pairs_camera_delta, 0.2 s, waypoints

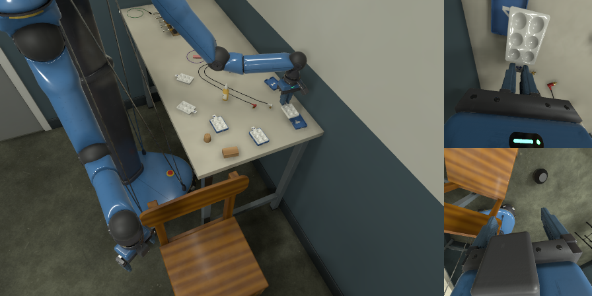R -258 327 913, -6 60 80, -56 64 -52, 94. L 290 -217 1356, -6 59 80, -93 25 -25, 14. Base. Camera 1000, 6 -60 -80

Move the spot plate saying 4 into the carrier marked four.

R: position x=+0 y=+0 z=+0 | L: position x=+9 y=+34 z=-21 rotation rx=-0.5 ry=+1.4 rz=+1.4 grip=-14 | base forward=+0 left=+0 turn_left=+0.0
